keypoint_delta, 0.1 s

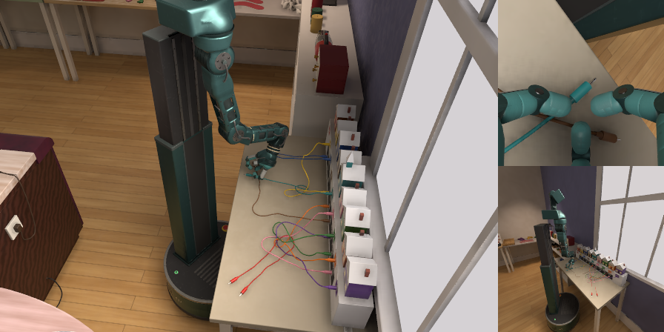R 39 1271 1356, -54 83 14, -17 -28 95, 21, tips 0 -19 136, 16 9 136, -16 9 136. Base. Camera 1309, 1 67 74, 100 -2 0

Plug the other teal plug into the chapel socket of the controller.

R488519503500501495497498503t500500500i500500500m499501500 B500500500
